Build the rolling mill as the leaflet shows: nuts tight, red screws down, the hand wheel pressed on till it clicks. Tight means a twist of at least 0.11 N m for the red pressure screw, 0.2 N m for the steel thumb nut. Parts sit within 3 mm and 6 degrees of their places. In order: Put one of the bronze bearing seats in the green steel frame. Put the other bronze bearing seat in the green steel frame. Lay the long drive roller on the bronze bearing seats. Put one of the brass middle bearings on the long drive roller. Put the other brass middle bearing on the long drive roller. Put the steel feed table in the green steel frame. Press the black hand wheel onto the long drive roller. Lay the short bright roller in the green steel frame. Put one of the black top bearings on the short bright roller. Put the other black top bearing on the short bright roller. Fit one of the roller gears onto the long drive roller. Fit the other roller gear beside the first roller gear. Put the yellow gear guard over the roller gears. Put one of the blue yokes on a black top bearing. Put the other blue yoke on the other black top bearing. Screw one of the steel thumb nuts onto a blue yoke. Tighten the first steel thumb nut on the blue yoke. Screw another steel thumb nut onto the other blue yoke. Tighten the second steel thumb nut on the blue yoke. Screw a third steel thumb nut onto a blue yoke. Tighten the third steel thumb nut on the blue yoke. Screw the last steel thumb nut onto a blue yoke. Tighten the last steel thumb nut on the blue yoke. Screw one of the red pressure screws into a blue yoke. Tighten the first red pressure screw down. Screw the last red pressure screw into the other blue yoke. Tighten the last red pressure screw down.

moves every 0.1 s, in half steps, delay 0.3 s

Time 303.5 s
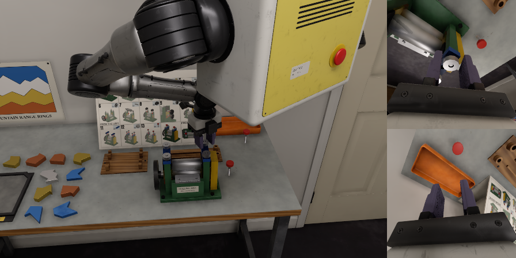C535 R551663530500600500440500420031e629596522 L509665465501600500581500558032e434594444

L500500500500398500500
L500500500500398500500
L500500500500398500500
L500500500500398500500
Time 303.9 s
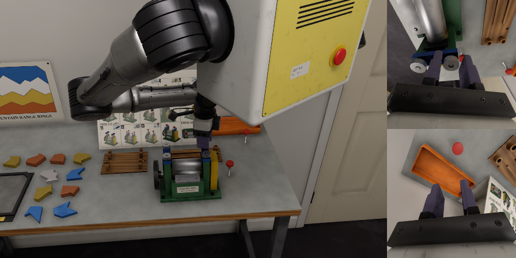C535 R551663530500600500440500420031e629596522 L509665465501600500516500599032e435605434

L500502500499398502500
L500502500499400502500
L502500501500400500500
L500500500500398500500
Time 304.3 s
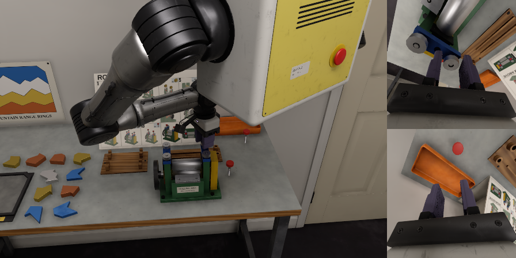C535 R551663530500600500440500420031e629596522 L509665465501600500441501581032e438616423

L501500498500398500500e536536458
L501500498500398500500
L500500500500398500500
L500502500500398500500
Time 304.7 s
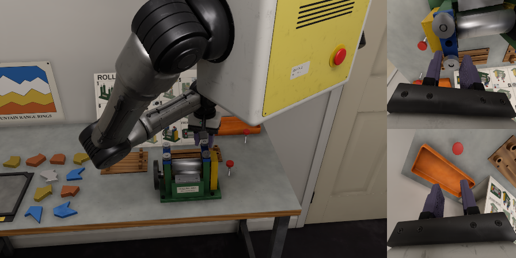C535 R551663530500600500440500420031e629596522 L509665465501600500403501526032e446625413

L500502500500398500500
L500500500499398502500e558528464
L500500500499404502500
L500500500500440500500
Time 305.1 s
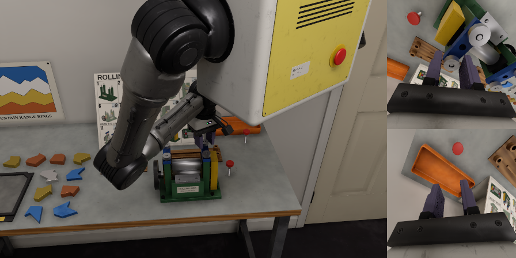C535 R551663530500600500440500420031e629596522 L509666465501600500419501442032e456633404

hold
hold
hold
L502500501500500500468
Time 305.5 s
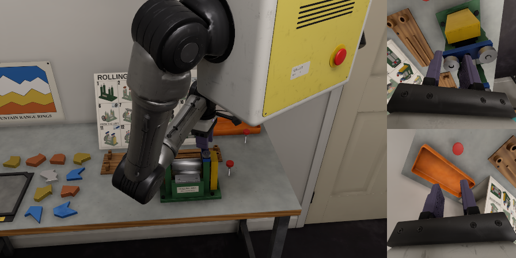C535 R551663530500600500440500420031e629596522 L509666464501600500463500407032e467638397

hold
hold
hold
hold
hold
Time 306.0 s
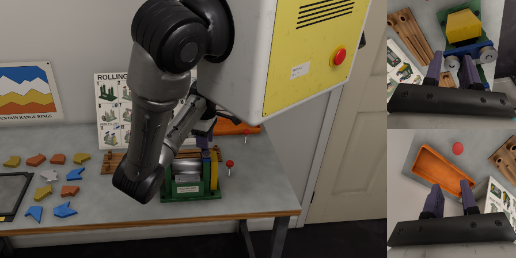C535 R551663530500600500440500420031e629596522 L509666465501600500463500407028e468638397

L499500502502508501500
L499500502502546501500
L501500503502586501500e440476535
L502500501502606501500
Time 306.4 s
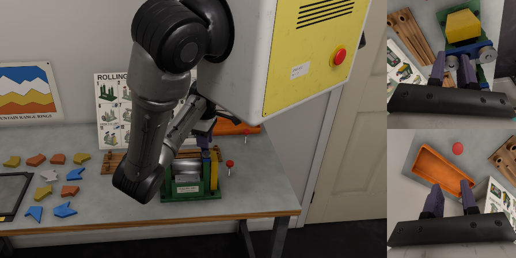C535 R551663530500600500440500420031e629596522 L509666465501600500462500408023e468638397

L502500501500608500500
L502500501500608500500
L500500500501608498500
L500500500501608498500e449456549
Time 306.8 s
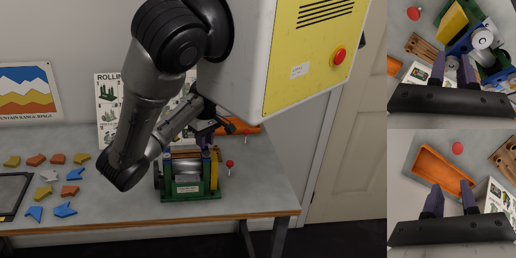C535 R551663530500600500440500420031e629596522 L509666465500600500414500449023e457634403

L502500501502610501500
L502500501502608501500
L500500500500608500500
L500500500500608500500
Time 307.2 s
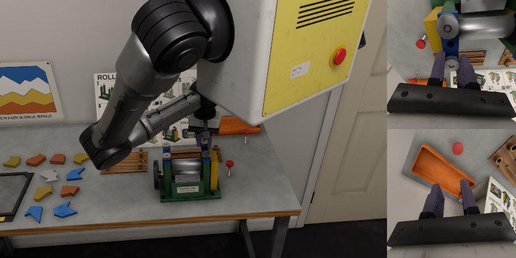C535 R551663530500600500440500420031e629596522 L509666465501600500402501518023e446625413

L500500500500608500500
L502500501500608500500
L502500501501608498500
L502500501501608498500
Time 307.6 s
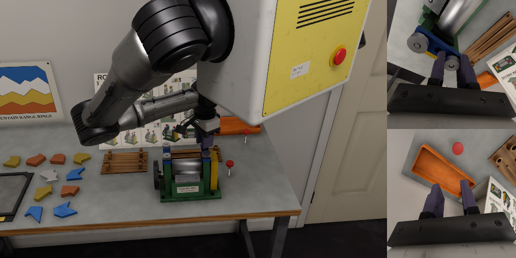C535 R551663530500600500440500420031e629596522 L509666465500600500455500590023e439616423

L502500501502608501500e489446551
L502500501502606501500
L502500501501606498500
L502500501501608498500
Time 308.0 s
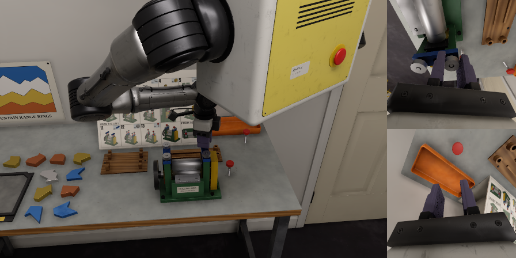C535 R551663530500600500440500420031e629596522 L509666465500600499536500593023e435606433

L502500501503608499500
L502500501503608499500
L502500501502608501500
L502500501500606500500
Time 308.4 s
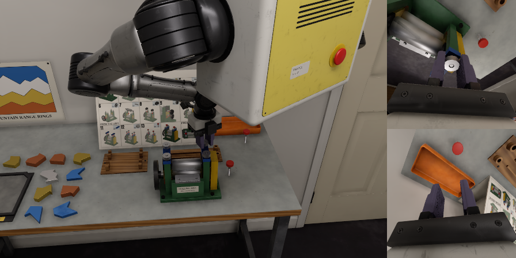C535 R551663530500600500440500420031e629596522 L509666465500600499593500537023e434594444

L502500501500608500500
L502500501502608501500
L502500501503608499500
L502500501501606498500
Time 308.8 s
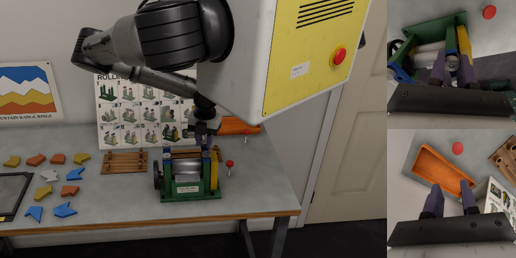C535 R551663530500600500440500420031e629596522 L509666465500600499591500458023e437582454

L502500501500600500500
L502500501500562500500
L502500501500522500500
hold
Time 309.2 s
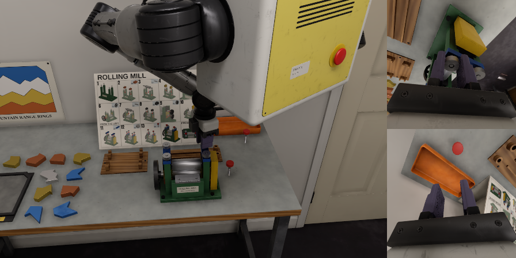C535 R551663530500600500440500420031e629596522 L509666465501600500531500405023e444570464

hold
L502500501500498500515
L502500501500498500509
hold
hold
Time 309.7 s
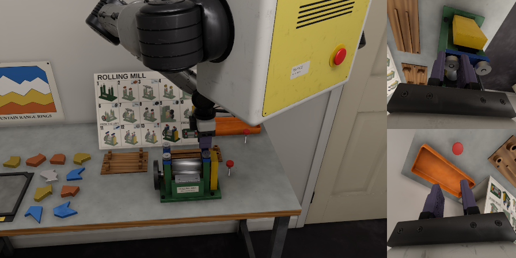C535 R551663530500600500440500420031e629596522 L509666465500600500513500401023e448565467

hold
hold
L498500499500494500500
L500500500500456500500
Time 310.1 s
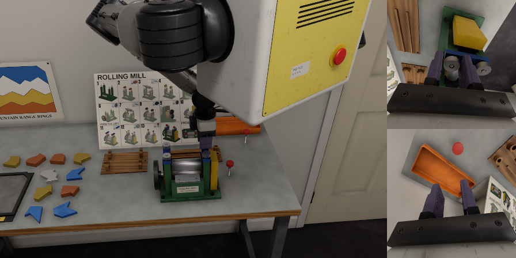C535 R551663530500600500440500420031e629596522 L509666465501600500513500401032e448566467

L500500500500418500500
L501500498500402500500
L500500500500398500500
L500500500500398500500
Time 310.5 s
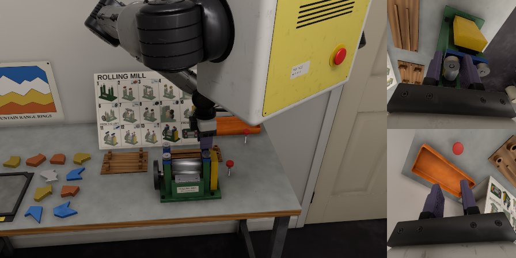C535 R551663530500600500440500420031e629596522 L509666465500600500520500402032e446568465

L500502500500398500500
L500502500500398500500
L500500500500398500500
L500500500500396500500
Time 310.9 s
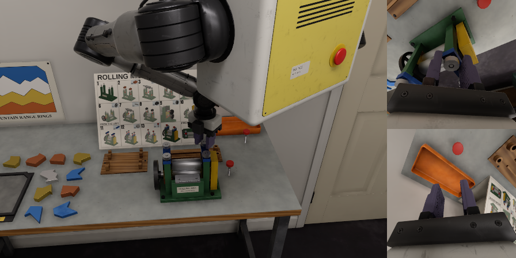C535 R551663530500600500440500420031e629596522 L509666465501600500581499442032e438579457

L500500500500396500500
L500502500500398500500
L500500500500398500500
L500500500500398500500
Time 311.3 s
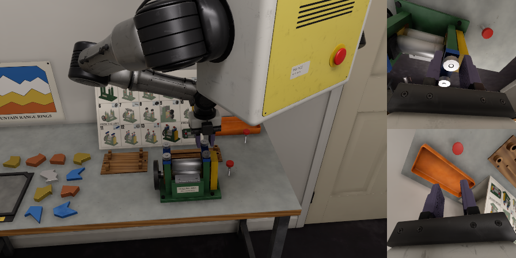C535 R551663530500600500440500420031e629596522 L509666465501600500596499526032e434590447

L500500500498400499500
L500502500498398499500
L500502500499398502500
L500500500499398502500
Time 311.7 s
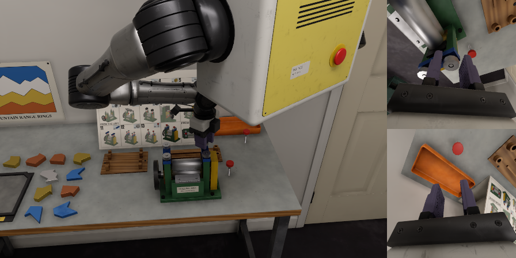C535 R551663530500600500440500420031e629596522 L509666465501600500549500587032e434601437

L502500501500398500500
L501500498500398500500
L501500498500398500500
L500500500500400500500
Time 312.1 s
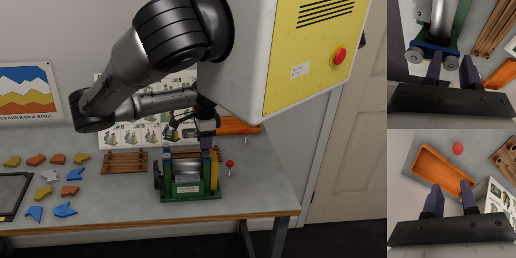C535 R551663530500600500440500420031e629596522 L509666465500600499473501596032e437612427

L499502502500398500500
L500502500500398500500
L500500500499398502500
L500500500499398502500e544534461
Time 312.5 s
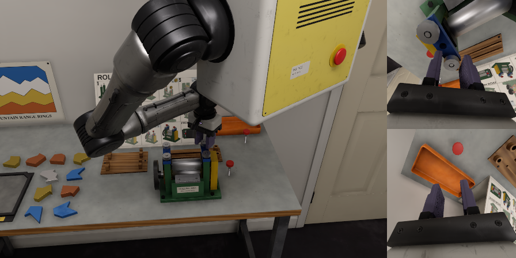C535 R551663530500600500440500420031e629596522 L509666465501600500413501550032e442622417

L502500501500398500500
L502500501500398500500
L501500498500398500500
L500500500499398502500e559528462
